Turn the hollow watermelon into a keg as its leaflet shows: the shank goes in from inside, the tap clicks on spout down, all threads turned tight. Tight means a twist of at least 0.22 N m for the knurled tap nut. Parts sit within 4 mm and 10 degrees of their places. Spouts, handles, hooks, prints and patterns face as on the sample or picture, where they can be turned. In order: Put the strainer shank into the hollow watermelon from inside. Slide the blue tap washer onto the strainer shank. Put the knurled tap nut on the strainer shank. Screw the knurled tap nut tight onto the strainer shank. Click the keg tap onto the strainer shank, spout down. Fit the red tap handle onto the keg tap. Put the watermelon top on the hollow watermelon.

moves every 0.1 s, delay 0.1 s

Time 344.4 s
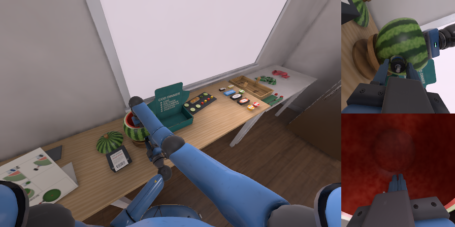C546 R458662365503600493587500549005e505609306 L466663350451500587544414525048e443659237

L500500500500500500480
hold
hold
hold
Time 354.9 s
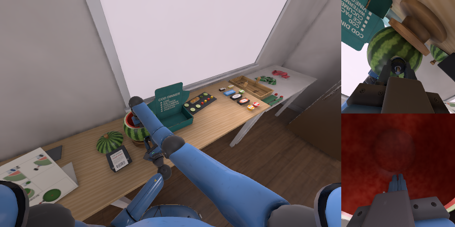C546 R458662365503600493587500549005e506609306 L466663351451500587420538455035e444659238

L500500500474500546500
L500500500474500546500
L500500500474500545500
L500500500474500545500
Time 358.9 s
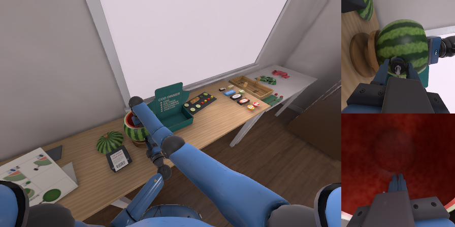C546 R458662365503600493587500549005e506609306 L465663351451500587525404514047e444659238

L501500500504500494500
hold
hold
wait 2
L500500500492500513500
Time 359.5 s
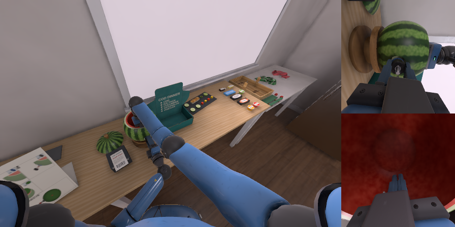C546 R458662365503600493587500549005e506609306 L466663351451500587514401508035e444659238

L500500500484500527500
L500500500479500536500
L500500500476500542500
L500500500474500545500
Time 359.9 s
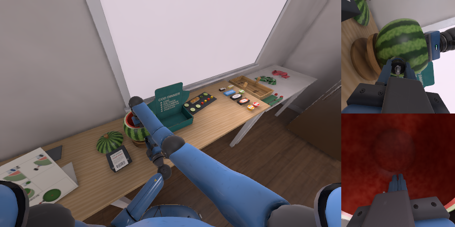C546 R458662365503600493587500549005e506609306 L465663351451500587547416527035e444659238

L500500500473500546500
L500500500474500546500
L500500500474500545500
L500500500473500546500
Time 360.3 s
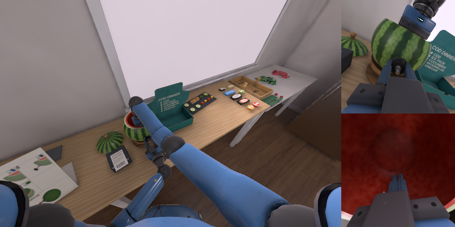C546 R458662365503600493587500549005e506609306 L465663351451500587585481548035e444659238

L500500500473500546500
L500500499474500546500
L500500499474500545500
L500500499473500546500
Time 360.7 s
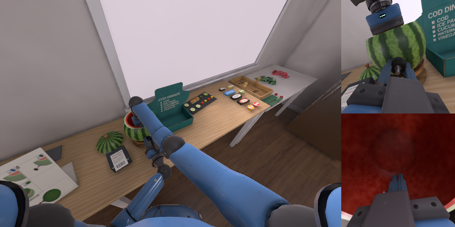C546 R458662365503600493587500549005e506609306 L465663351451500587571558540035e444659238

L500500499474500546500
L500500499474500546500
L500500499474500546500
L500500499474500545500
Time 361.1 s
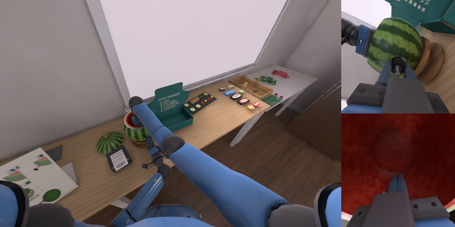C546 R458662365503600493587500549005e506609306 L465663351451500587512599507035e444659238

L500500499474499546500
L500500499474500546500
L500500499473500546500
L500499499474500546500
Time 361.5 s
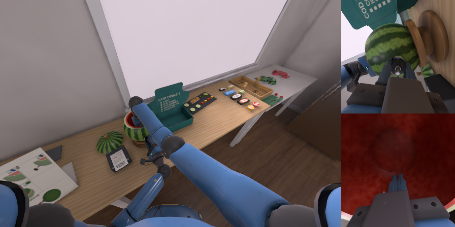C546 R458662365503600493587500549005e505609306 L465663351451500587446578470035e444659238

L500499499474500546500
L500499499474500546500
L500499499474500546500
L500499500474500546500
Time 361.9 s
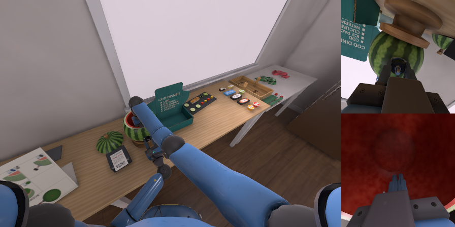C546 R458662365503600493587500549005e506609306 L465663351451500587413509451035e444659237

L500499500474500546500
L500499500474500546500
L500499500475500544512
L500499500478500539500
